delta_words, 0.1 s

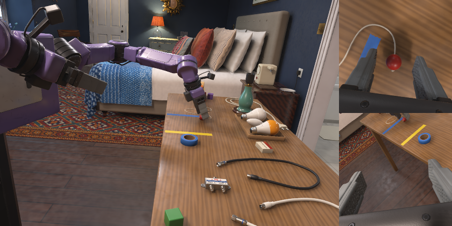R -182 128 537, 48 44 76, 79 16 -59, 94. L 162 343 959, 40 91 9, 22 0 -98, 55. Base. Camera 376, 2 34 94, 100 -7 0

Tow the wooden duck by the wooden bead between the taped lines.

R right 0 tipaway 0 L right 5 down 13 away 1 tipaway 0 B500500500
